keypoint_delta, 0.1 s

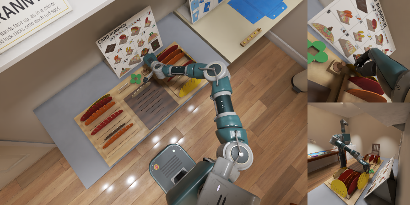R -21 993 572, 5 92 39, -65 -27 71, 0, tips 14 42 124, 23 54 125, 6 54 125, -10 40 62, -21 39 56. Base. Camera 1082, 1 96 28, 100 -1 0

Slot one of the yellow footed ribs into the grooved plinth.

R500500500t503519492i498489496m500491495r500500497l501500499 B500500500
